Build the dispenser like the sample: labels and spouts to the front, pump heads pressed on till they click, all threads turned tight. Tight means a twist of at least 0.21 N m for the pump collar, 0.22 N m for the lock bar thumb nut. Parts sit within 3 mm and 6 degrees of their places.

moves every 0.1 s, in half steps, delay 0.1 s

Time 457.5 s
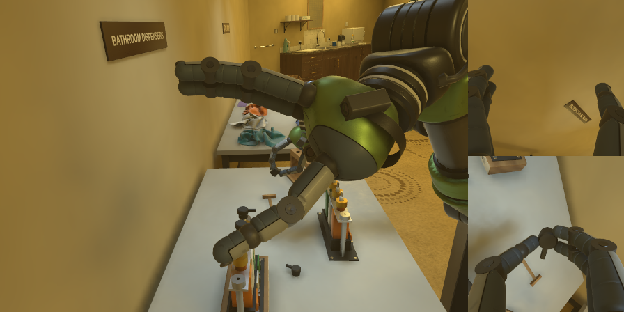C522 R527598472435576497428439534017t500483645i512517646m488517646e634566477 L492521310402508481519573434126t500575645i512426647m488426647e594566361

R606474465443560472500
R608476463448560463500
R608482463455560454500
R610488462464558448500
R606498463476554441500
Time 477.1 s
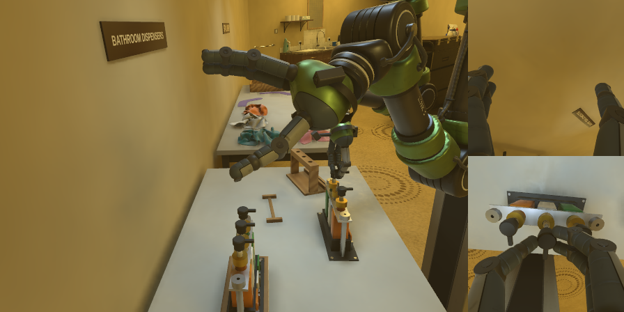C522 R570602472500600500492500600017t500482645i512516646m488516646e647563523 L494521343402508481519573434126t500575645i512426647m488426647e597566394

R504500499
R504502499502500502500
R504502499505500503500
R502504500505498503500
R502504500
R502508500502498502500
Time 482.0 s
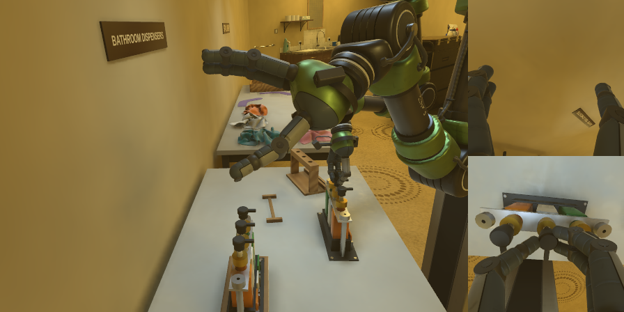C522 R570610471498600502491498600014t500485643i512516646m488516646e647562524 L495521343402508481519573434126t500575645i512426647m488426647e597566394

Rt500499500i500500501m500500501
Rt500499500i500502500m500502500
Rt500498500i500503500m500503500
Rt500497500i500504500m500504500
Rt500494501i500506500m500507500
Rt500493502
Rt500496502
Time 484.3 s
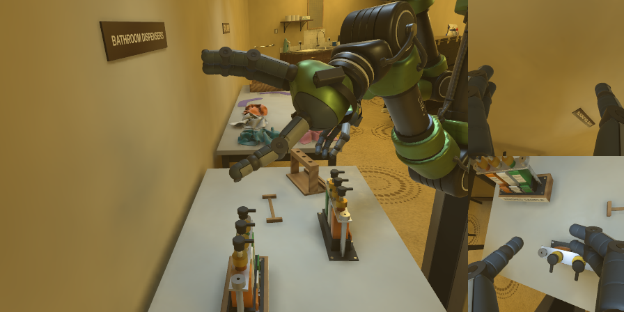C522 R559583463449579465484531594059t500461645i512538646m488538646e666554527 L494521343402508481519573434126t500575645i512426647m488426647e597566394

R561498546493500509500
R549498535502500498500
R531496522514500482500
R518496514526498468500
R507498509536498455500
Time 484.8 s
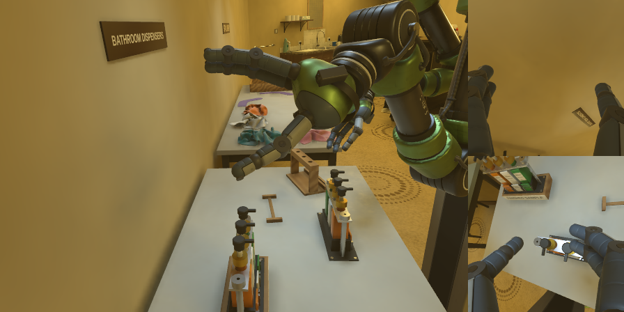C522 R569583471447576463483533593059t500461645i512538646m488538646e681544520 L495520343402508481519573434126t500575645i512426647m488426647e597566394

R503498508543500447500
R501496506545502445500
R503496504543502447500
R502496502538502452500
R504496501534502457500
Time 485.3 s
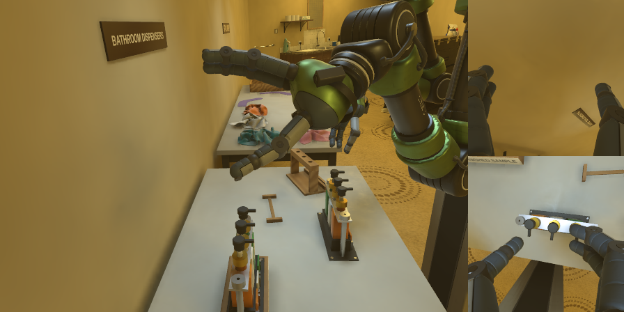C522 R571583472477596486490512599059t500461645i512538646m488538646e659557526 L494521344402508481519572434126t500575645i512426647m488426647e597566394

R502496500526500468500
R502498502516500482500
R502498502
hold
hold
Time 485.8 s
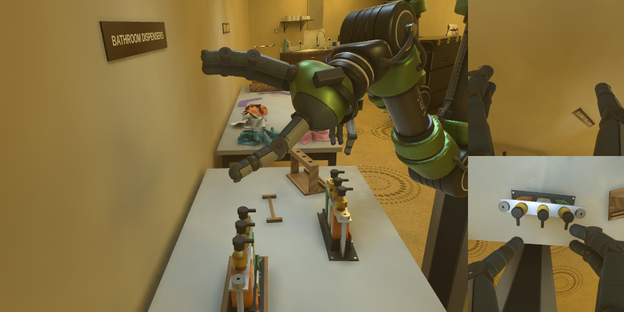C522 R571583473498600502491497600059t500461645i512538646m488538646e642564521 L494521343402508481519573434126t500575645i512426647m488426647e597566394

hold
hold
hold
hold
hold
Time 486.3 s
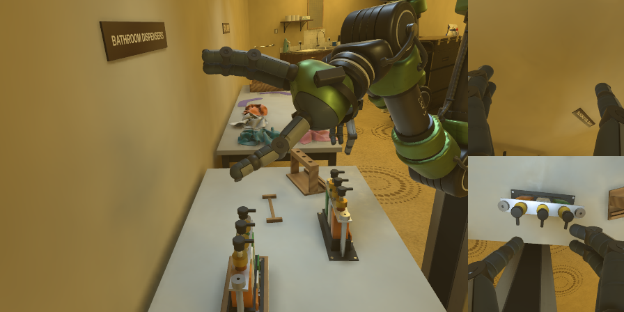C522 R572583473498600502491497600059t500461645i512538646m488538646e642564521 L494521343402508481519573434126t500575645i512426647m488426647e597566394

hold
hold
hold
hold
hold
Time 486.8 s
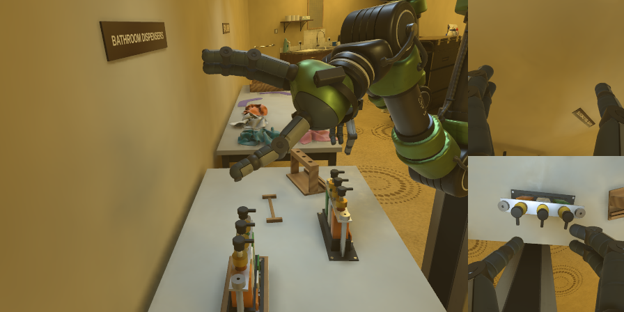C522 R572583473498600502491497600059t500461645i512538646m488538646e642564521 L494521344402508481519573434126t500575645i512426647m488426647e597566394

hold
hold
hold
hold
hold
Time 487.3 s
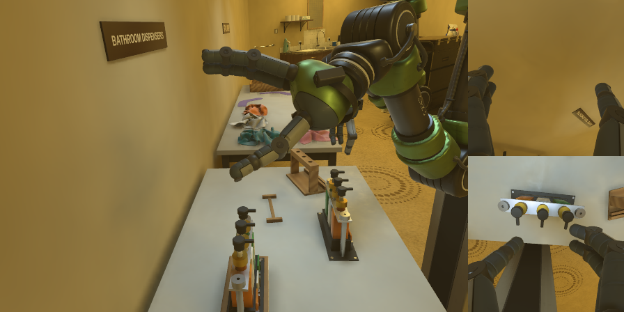C522 R572583473498600502491497600059t500461645i512538646m488538646e642564521 L494521343402508481519573434126t500575645i512426647m488426647e597566394

done
